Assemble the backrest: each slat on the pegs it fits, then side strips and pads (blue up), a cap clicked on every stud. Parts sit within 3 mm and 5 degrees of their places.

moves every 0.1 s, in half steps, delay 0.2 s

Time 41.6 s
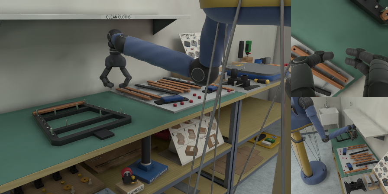C516 R464588600499600499401499516030t500473659i515526660m485526660e561551519

R590496559501474498500
R590498559501474498500
R588496558503476499500
R586496557503476499500
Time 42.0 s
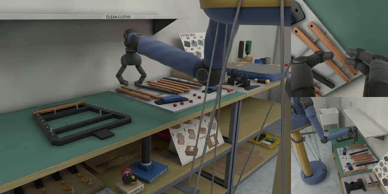C516 R483588614499600499400499497030t500473659i515526660m485526660e567552519

R586496557501474498500
R588496558501474498500
R587496560501474498500
R588496558501476498500
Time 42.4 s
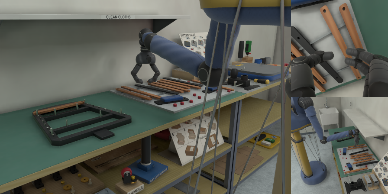C516 R503589627499600499403499477030t500473659i515526660m485526660e569552519

R588496558503476499500
R590496559503474499500
R590496559501474498500
R588496558501476498500
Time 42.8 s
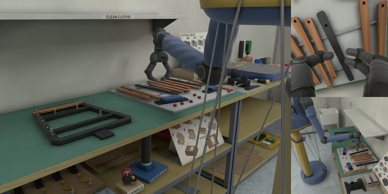C516 R522589641499600499409499459030t500473659i515526660m485526660e569551522

R581496555503478499500
R576494550503478499500
R565496541501482498500
R551496532501486498500
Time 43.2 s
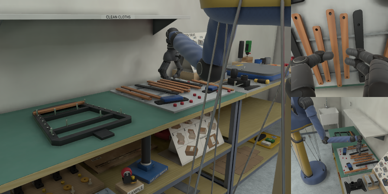C516 R541589654499600499419499442030t500473659i515526660m485526660e570549529

R536496523503490499500
R523496513503494499500
R512494503
hold
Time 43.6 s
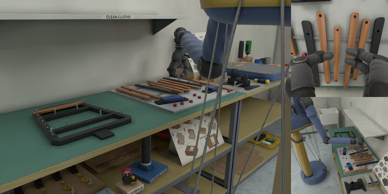C516 R553589662499600499426499433030t500473659i515526660m485526660e571547535

R501496498
hold
hold
hold
R496504505
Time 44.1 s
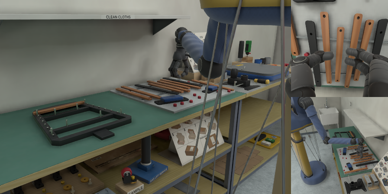C516 R554588663500600500427500432030t500473659i515526660m485526660e572547535

R485512513
R476520524
R468526531
R467528533500498500500
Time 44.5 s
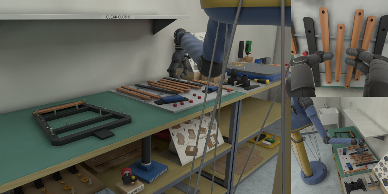C516 R552591665500600500427500432030t500473659i515526660m485526660e572547537

R471526529
R481524518
R490522507
R497516501
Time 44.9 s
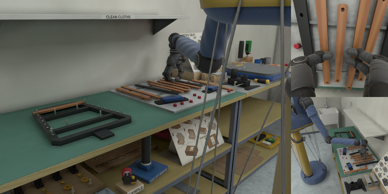C516 R545598673500600499427500431030t500473659i515526660m485526660e570543544

R501512498
R501504498
hold
R501498498
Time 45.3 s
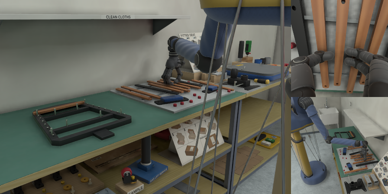C516 R544602673500600499427500431030t500473659i515526660m485526660e570543545

hold
Rt500506500i500496500m500496500
Rt500507500i500495500m500495500
hold
Ri500495500m500495500
Rt500498500i500495500m500495500
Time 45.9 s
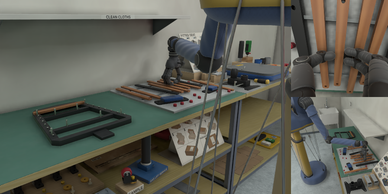C516 R544602673500600500427500431021t500479659i515522660m485522660e570543545

Ri500499500m500499500
Rt500501498i500500499m500500499
Rt500503498
Rt500502499i500500499m500500499
